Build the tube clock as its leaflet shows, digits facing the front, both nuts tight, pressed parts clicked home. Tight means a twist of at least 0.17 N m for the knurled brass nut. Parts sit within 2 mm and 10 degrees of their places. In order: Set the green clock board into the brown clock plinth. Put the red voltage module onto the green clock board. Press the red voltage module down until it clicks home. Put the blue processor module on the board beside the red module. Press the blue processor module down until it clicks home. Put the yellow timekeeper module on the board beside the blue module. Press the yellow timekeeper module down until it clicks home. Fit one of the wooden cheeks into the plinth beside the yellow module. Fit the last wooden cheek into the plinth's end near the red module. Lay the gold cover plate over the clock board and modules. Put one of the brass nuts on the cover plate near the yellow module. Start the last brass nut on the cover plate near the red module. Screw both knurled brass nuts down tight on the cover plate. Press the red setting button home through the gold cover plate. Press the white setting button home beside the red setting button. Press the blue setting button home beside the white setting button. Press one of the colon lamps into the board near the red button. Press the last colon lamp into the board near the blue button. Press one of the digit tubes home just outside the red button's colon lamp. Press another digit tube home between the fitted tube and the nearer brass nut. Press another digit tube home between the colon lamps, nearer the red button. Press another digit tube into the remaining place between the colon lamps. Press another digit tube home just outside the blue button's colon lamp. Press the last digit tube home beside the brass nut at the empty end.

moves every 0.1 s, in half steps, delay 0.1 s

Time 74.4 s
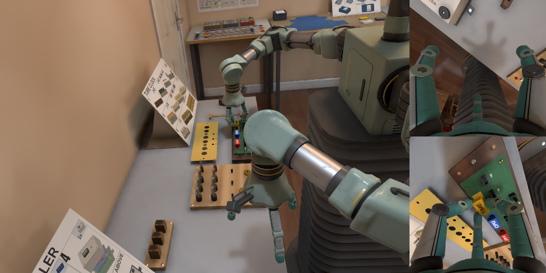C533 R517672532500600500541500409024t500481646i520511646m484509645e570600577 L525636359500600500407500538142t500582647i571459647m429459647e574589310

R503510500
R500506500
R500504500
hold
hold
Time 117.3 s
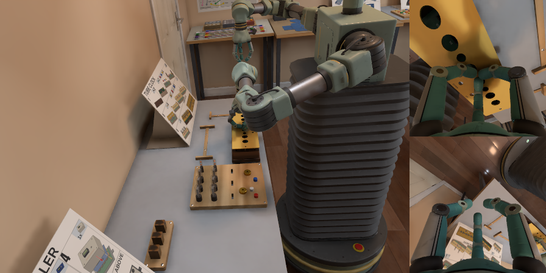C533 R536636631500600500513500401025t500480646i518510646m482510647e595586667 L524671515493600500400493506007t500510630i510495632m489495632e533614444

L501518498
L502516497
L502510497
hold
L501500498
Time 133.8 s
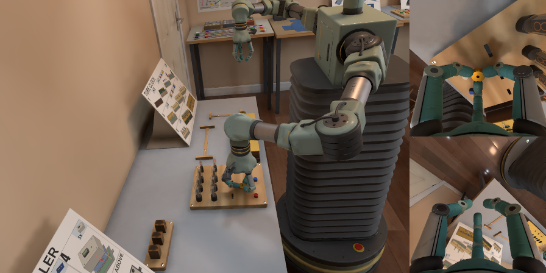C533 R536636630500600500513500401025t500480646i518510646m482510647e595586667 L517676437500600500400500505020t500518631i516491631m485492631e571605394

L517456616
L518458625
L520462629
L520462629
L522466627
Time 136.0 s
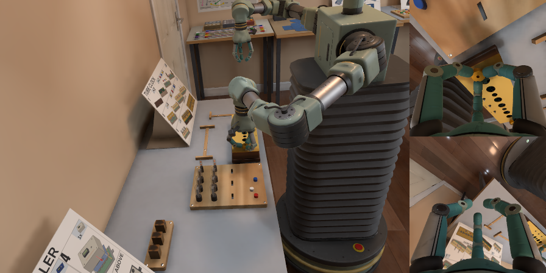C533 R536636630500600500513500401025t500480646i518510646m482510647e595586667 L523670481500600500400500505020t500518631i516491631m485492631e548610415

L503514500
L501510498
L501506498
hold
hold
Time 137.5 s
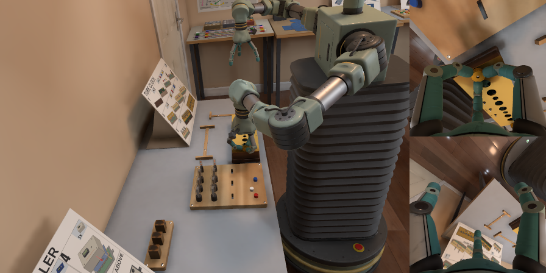C533 R536636631500600500513500401142t500419647i570540647m430540647e595586667 L523673481500600500400500505020t500518631i516491631m485492631e548611415

Rt500501500i499500500m501499500
R501500488500490500500t500502500
R499504477500476500500m501500500
R499508464500462500500t500501500i499499500m501500500
R498510459500454500500t500505501i494496502m506497502
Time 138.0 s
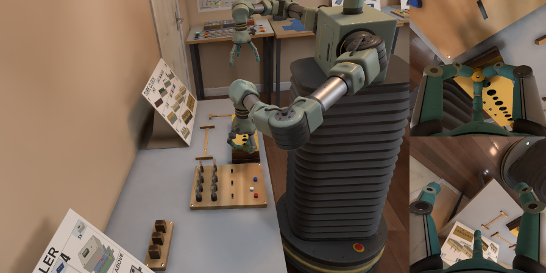C533 R535637628500600500523500403142t500420647i569540647m431540647e593587667 L523673481500600500400500505020t500518631i516491631m485492631e548611415

R499510454500450500500t500504499i497498499m503498499
R497510453500448500500t500504499
R497510453500450500500t500503499i499499498m501499498
R497512453500450500500t500501501i501500500m499500500
R499512454500450500500t500503502i494497502m506497502
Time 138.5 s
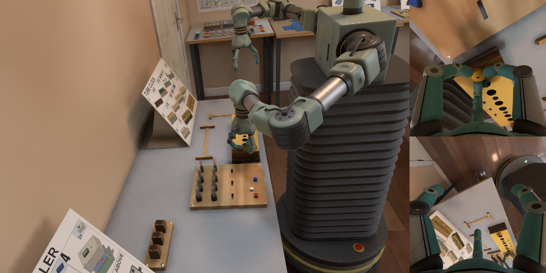C533 R534640618500600500559500419133t500426647i565537647m435537647e587587664 L523673481500600500400500505020t500518631i516491631m485492631e548611415

R499512454500448500500t500503500i495497500m504498500
R499510454500450500500t500503499i497498499
R497510453500450500500t500502499i498499499m502499499
R497510453500450500500t500502500i497498500m503498500
R497512453500450500500t500503500i496498500m504498500
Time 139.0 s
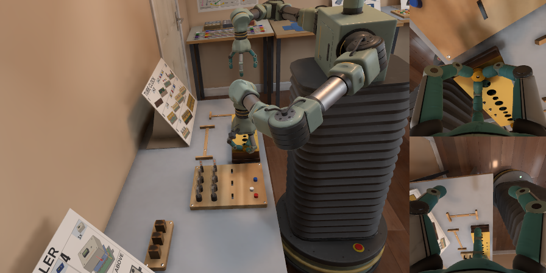C533 R533643609500600501584500446120t500431647i558533647m442534647e580587661 L523673481500600500400500505020t500518631i516491631m485492631e548611415

R499512454500450500500t500504500i496498500m504498500
R499512454500450500500t500505500i496498500m503498500
R499510454500448500500t500503500i496497500m504498500
R497510453498448499500t500504500i496497500m504498500
R497510453498450499500i496498500m504498500
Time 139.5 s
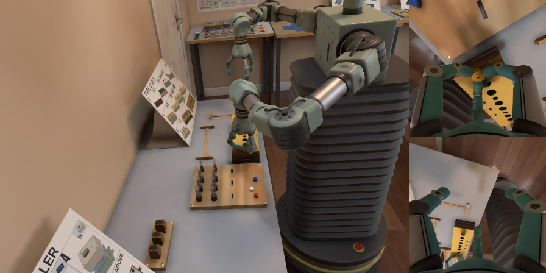C533 R532645600500600501597500476108t500436647i553530647m447531647e573587657 L523673481500600500400500505020t500518631i516491631m485492631e548611415

R497512456500450500500t500504500i495498500m504498500
R497512456500450500500t500503500i496498500m504498500
R497512456499450502500t500505500i496498500m504497500
R499510454499450502500i496498500m504497500e464494471 Le500502500
R499510454500450500500t500505500i496497500m504497500
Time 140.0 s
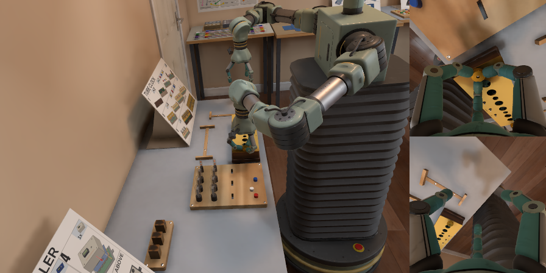C533 R531648591500600500599500512095t500443647i547527647m452527647e566588652 L523673481500600500400500505020t500518631i516491631m485492631e548611415

R499510454500450500500t500503500i496498500m504498500
R497510453500450500500t500504500i496498500m504498500
R497512453500450500500i497498500m504498500
R496512455500448500500t500504500i496498500m504498500
R497512456500448500500t500505500i496498500m504497500
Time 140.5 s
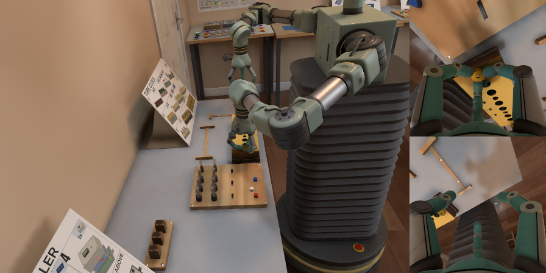C533 R530651581500600501586499551081t500449647i541524647m459524647e558587645 L523673481500600500400500505020t500518631i516491631m485492631e548611415

R497510456500450500500t500505500i496497499m504497499
R497510456500450500500t500505500i496498498m504498498
R499510454497450500500t500505499i496498496m504498496
R499512454498450499500t500505498i497498496m504498496
R499512454498450499500t500505496i497498495m504498495
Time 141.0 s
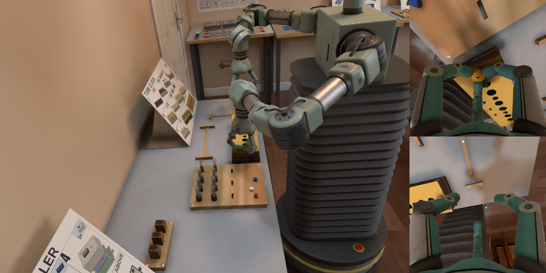C533 R529654573500600500565500576067t500457646i535520643m465520643e552587638 L523673481500600500400500505020t500518631i516491631m485492631e548611415

R497512456500450500500t500505494i497498496m503498496
R497510456500450500500t500505494i497498495m503498495
R497510456499450502500t500505494i497498496m503499496
R497512456499450502500t500503499i498499500m502499500
R499512454500448500500t500498502i500500499m500500499
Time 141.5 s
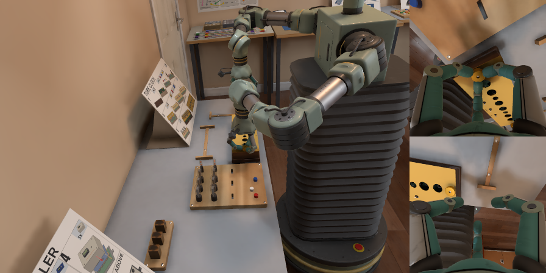C533 R528657564500600500534500594054t500465638i530517637m470518637e546586630 L523673481500600500400500505020t500518631i516491631m485492631e548611415

R499512454500448500500t500501499i496498496m504498496
R497512456500450500500t500504494i497498495m503498495
R497514456500450500500t500505494i497498497m503498497
R497516456500450500500t500504496i497498499m503498499
R497518456500450500500i496498500m504497500
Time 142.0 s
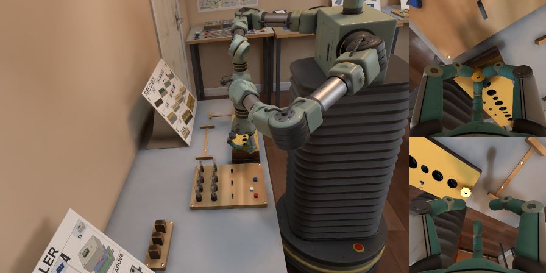C533 R527660554500600501498499600045t500468633i526515633m474515633e540586621 L523673481500600500400500505020t500518631i515491631m485492631e548611415

R498524462500456500500
R499528467497464500500t500502500
R501524478500476500500t500503500
hold
R502504497500494500500i499499499m501500499
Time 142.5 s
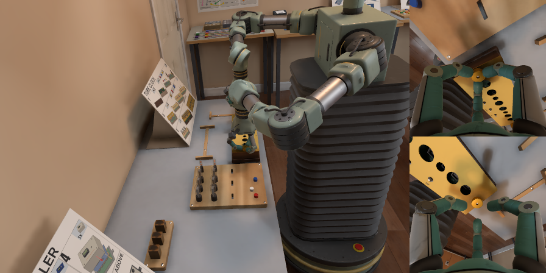C533 R527665548500600501474499597038t500472633i523513633m477513633e537588615 L523673481500600500400500505020t500518631i515491631m485492631e548611415

Rt500503499i496498498m504498498
Rt500501500i499500500m501500500
Rt500501501i501500501m499501501
R502502501t500500501m498501501 Lt500496498i492505495m508505495
R502518501
R502532501 Li493505495
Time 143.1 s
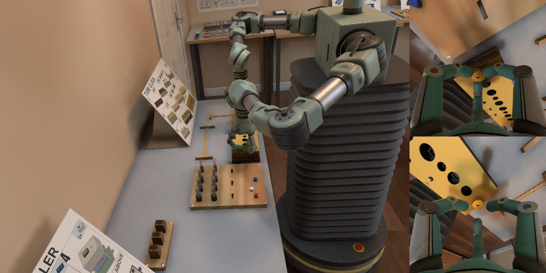C533 R527665548501600500473500596036t500474633i522513633m478513633e537589615 L523673481500600500400500505020t500518631i515491631m485492631e548611415

R501538498 Lt500496499i493505496
R501532498 Lm507505496
R503520500 L501500498
hold
hold
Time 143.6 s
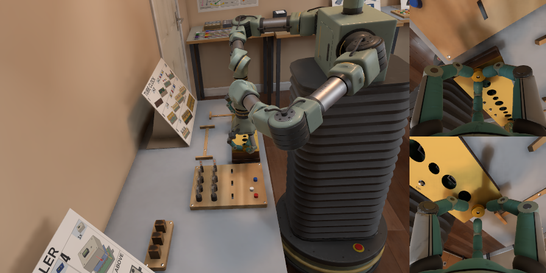C533 R527672548501600500473500596036t500474633i522513633m477513633e537593614 L523673481500600500400500505020t500518631i516492631m485492631e548611415

R502498501t500506500i495498500m505498500
hold
Ri495498500m505497500
Rt500503500i496497500m504497500
Rt500503500i497498500
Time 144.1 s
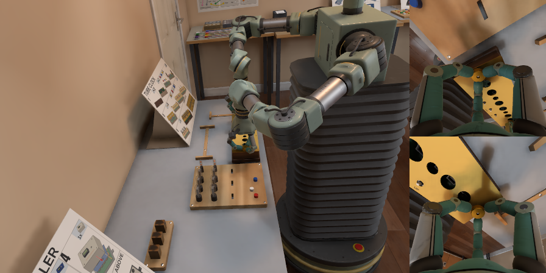C533 R527672548501600500473500596025t500479633i518511633m482511633e537593614 L523673481500600500400500505020t500518631i516492631m485492631e548611415

Rt500499499i499499499m502499499
Rt500501498i496498497m505497497
Rt500502497i494497495m506496495
Rm507496495
hold
Rt500503498i494497496
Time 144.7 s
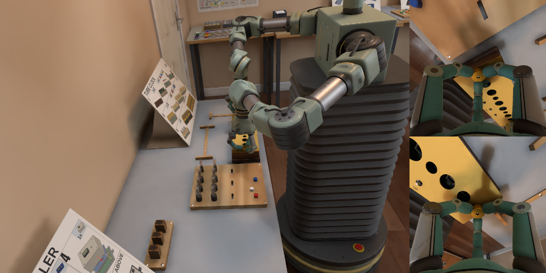C533 R527672548501600500473500596020t500482631i515508631m484509632e537593614 L523673481500600500400500505020t500518631i516492631m485492631e548611415

Ri493496496m508496495
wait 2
R501496498499546502500 L501500498500544500500
R501496498499592502500 L501500498500590500500
R501496498500630500500i493497496m508495495 L501500498500628500500
R501496498500642500500 L501500498500640500500
R501496498500646500500 L501500498500642500500
R501496498502648501500 L503500500500642500500
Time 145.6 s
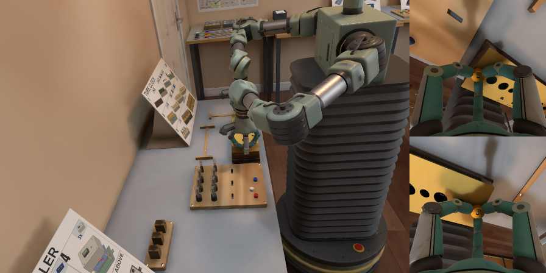C533 R527672548500600500550500587020t500482631i515508632m484509632e539600616 L523673481500600500432500574020t500519632i515492631m484493631e547605415

R501496498502648501500 L502500501500642500500t500496498i494504497m508503496
R501496498500646500500 L502500501500642500500
R501496498500646500500m507495495 L502500501500644500500
R501496498500646500500i492498495 L503500500500644500500
R501496498500648500500i491498495 L503500500498644499500
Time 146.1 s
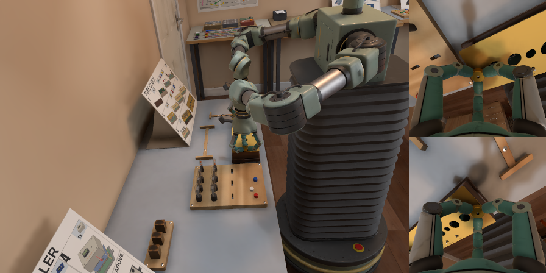C533 R527672548500600500599500511020t500482631i516508632m485509632e541610617 L523673481500600500516500599020t500518631i515492631m484492631e545597416

R501496498502646501500 L503500500498642499500
R501496498502646501500 L503500500498642499500
R501496498500646500500t500503499e510540493 L504500501500642500500
R503496500500648500500e506524495 L504500501500642500500
R503496500500646500500e501508498 L504500501500642500500
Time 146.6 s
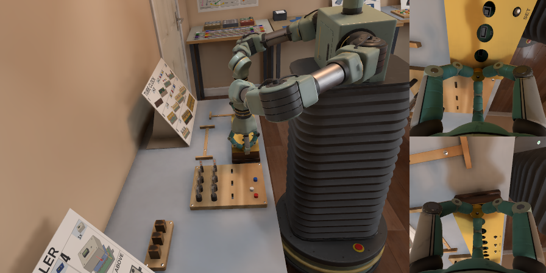C533 R527672548500600500560500420020t500481631i515508632m485509632e543618616 L523673481500600500592500539020t500518631i516492631m485492631e543589418

R503496500500646500500 L504500501500642500500
R503496500500638500500t500503499i494499497m505497497 L504500501498636499500t500497499i495503497m506503497
R503496500500600500500t500501500i498499499m502499499 L504500501498598499500t500499499i498501499m502501499
Rt500499500i501500500m500501500 L506500499498554499500t500501500i501500500m499500500
Rt500498500i502501500m499501500 Lt500502500i502499500m499499500
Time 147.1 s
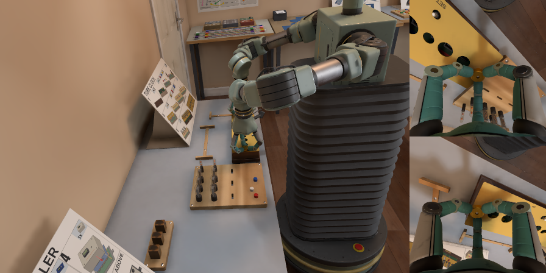C533 R527672548500600500472500404021t500481632i515508632m484509632e544622615 L523673481500600500588500452021t500519631i516491631m484492632e542584420

Rt500497499i502502499m498501499 L504500498t500503500i503499500m498499500
hold
Rt500499500 Lm499499500
Ri502501501m499501501
R502498501500492500500t500500501i502502501m499501501 L502498501500492500500m499499500
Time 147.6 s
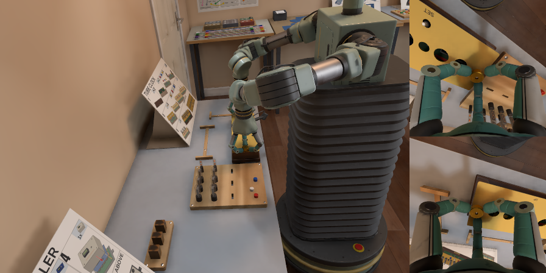C533 R527672548500600500469500405027t500478631i518510631m482510632e544622615 L523673481500600500586500449027t500522631i519490632m482490632e542584420

R502498501500454500500m499501501 L502498501502454501500t500501501i501499501
R502498501500410500500 L502498501502408501500m499499501
R502498501500374500500 L502496501500374500500
R502496501500358500500t500499501 L502496501500358500500
R502496501500354500500 L502498501500354500500
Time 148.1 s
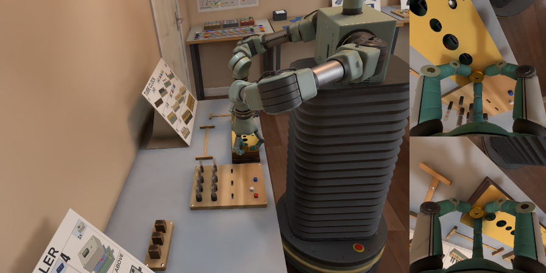C533 R527672548500600500528500404029t500477632i519511632m481511633e542616616 L523673481500600500600500506029t500523632i519489632m480489633e543588418

R503496502500354500500 L502498501499354502500t500500501
R503498502500354500500 L502498501499354502500
R503498502500354500500 L503498502500354500500
R502498501498354499500 L503498502502354501500
R502498501498354499500 L503498500502354501500
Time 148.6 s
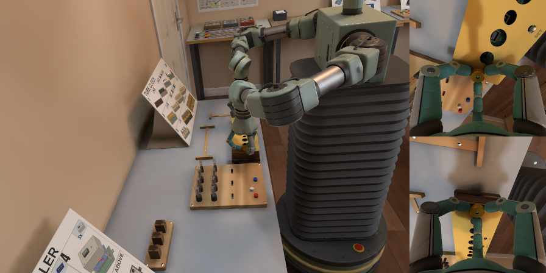C533 R527672548500600500597500477029t500477633i519511632m481511633e539605616 L523673481500600500544500590029t500523633i519489632m480489633e544596416

R502498501500354500500 L503496500499354502500
R502496501500354500500 L503496500500352500500
R502496501500354500500 L502498501500352500500
R502496501500354500500 L502498501500354500500
R503498500500354500500 L502498501499354502500
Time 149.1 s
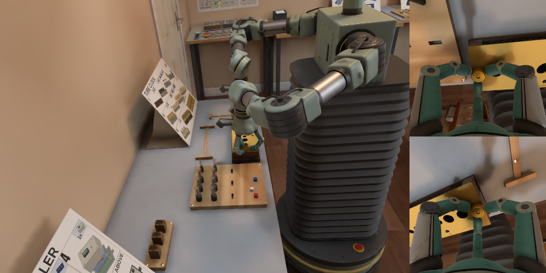C533 R527672548500600500561500579029t500477633i519511632m481511633e538595615 L523673481500600500436500577029t500523633i519489632m480489633e546603415

R503498500500354500500 L503498502500354500500
R502498501500354500500 L503498502500354500500
R502496501498354499500 L502498501500354500500
R502496501498354499500 L502498501499354502500
R502498501500354500500 L502498501499354502500
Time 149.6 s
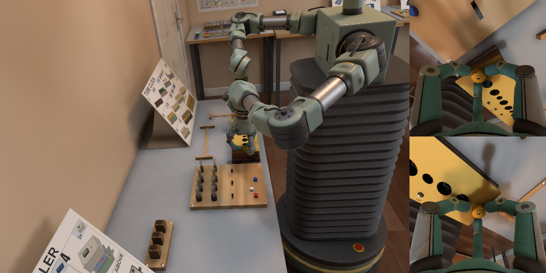C533 R527672548500600500472500596029t500477633i519511632m481511633e536587612 L523673481500600500400500494029t500523633i519489632m480489633e549612415

R502498501500352500500 L503498502500354500500
R502498501500352500500 L502496501500354500500
R503498502500354500500 L502498501500354500500
R503498502500354500500 L502498501500354500500e507530507
R503496502500354500500 L502498501500352500500e504518505
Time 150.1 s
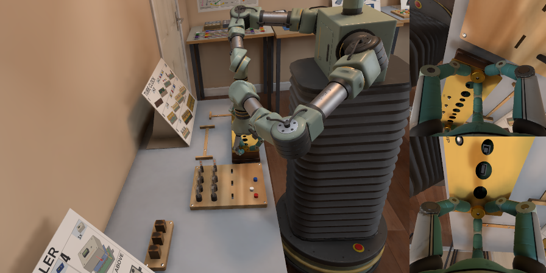C533 R527672548500600500401500513029t500477633i519511632m481511633e536579609 L523673481500600500465500406029t500523633i519489632m481489633e551620416

R503496500500354500500 L502496501499352502500e500506503
R500496500500354500500 L502496501499354502500
R502498501500360500500t500505500i497498501m504498500 L502496501499362502500t500496500i496502500m504502500
R502500501500400500500t500506500i496498501 L503496502500400500500t500498499i498501499m502501499
R504500501500444500500i496498500 L503494502t500496498i495503497m505503497
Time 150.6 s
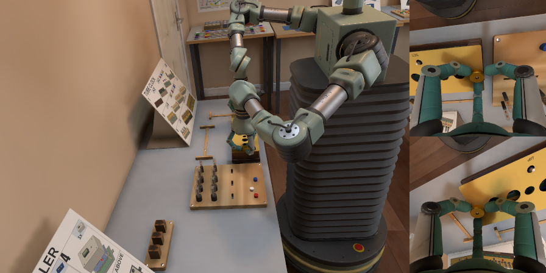C533 R527672548500600500427500432024t500480633i517510633m483510633e536573605 L523673481500600500550500414025t500520633i518490632m483490633e552624418

Rt500501498i498499498m502498498 L502494501500480500500t500500499i499500500m501500500
R502498501t500502497i496498496m505497496 Lt500498499i496502498m504502498
Rt500504496i495497495m508496494 Lt500496498i493504496m507504496
Rt500504498i495497497m508496495 L503496500
Ri496498499m507497497 Lt500498499i494502497m505503497
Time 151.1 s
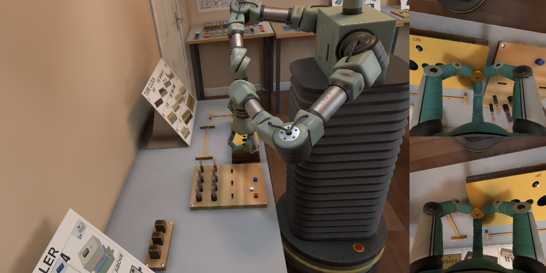C533 R527673548500600500433500426020t500482631i515508630m484509631e535573605 L523673481500600500558500418020t500518631i516492632m484491632e552625418

Rt500503499m506497497
Li494502497
Lt500498499
Lm506503497
R503496502 Lt500497499i493503496m507504496
Lt500496498i492504495m508504495
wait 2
R503498502500546500500 L502496501500544500500
R503498502500590500500 L502496501500590500500t500497498
R503498502500628500500 L502496501500626500500
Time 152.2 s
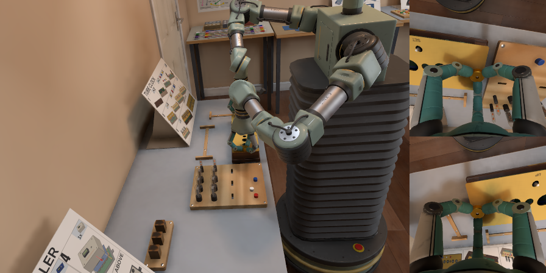C533 R527672548500600500425500434020t500482632i515508631m484510632e536574606 L523673481500600500549500413020t500517631i516491632m484491632e551623417

R504496501500638500500i496498497m505495497 L503496500500638500500
R504496501500640500500t500504498i494498496m506494496 L504496501500640500500i492504495
R503496502500642500500i493498496m507493495 L504496501500640500500
R503498502500642500500t500505498i492497496m508493495 L504496501500640500500
R502496501500642500500 L503496500500640500500m509503495
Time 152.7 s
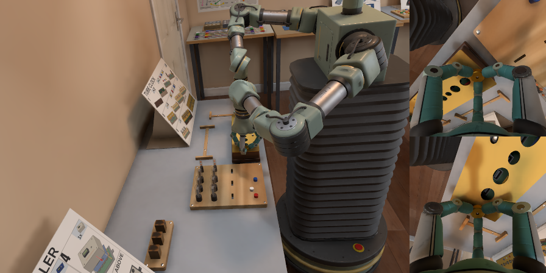C533 R527672548500600500403500525020t500482632i515508631m485510632e536580609 L523673481500600500455499411020t500517631i516491631m484492632e549614415

R503496500500642500500t500505497 L503496500500642500500
R503498500502642501500 L503496500500642500500
R504498501502642501500i493498495m507494494 L502496501498640499500
R504498501500642503500 L502496501498640499500
R503496500499642502500 L502496501500640500500
